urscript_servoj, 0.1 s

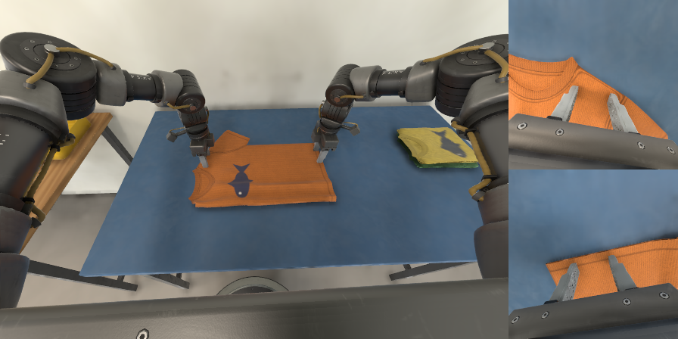R joints 100 26 -124 79 -62 14 55, 601 -278 822, 0 0 -100, -100 1 0, 50. L joints 100 11 -126 77 -59 17 67, 600 155 822, 0 0 -100, 100 -1 0, 50. Torso joints 677. Base. Head -3 53. Camera 125 -4 1365, 61 -3 -80, -5 -100 0
servoj([1.7410, 0.4452, -2.1710, 1.3805, -1.0784, 0.2465, 0.9580]) # right
rq_move(138) # right
servoj([1.7447, 0.1850, -2.1936, 1.3359, -1.0317, 0.2986, 1.1703]) # left
rq_move(139) # left
set_torso([0.677])
set_base([0.000, 0.000, 0.0000])
set_head([-0.0516, 0.9195])

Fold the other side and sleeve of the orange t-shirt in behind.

servoj([1.7341, 0.4362, -2.1971, 1.3766, -1.0466, 0.2472, 0.9669]) # right
servoj([1.7290, 0.1844, -2.1963, 1.3336, -1.0219, 0.2842, 1.1712]) # left
set_torso([0.679])
set_base([0.000, 0.000, 0.0001])
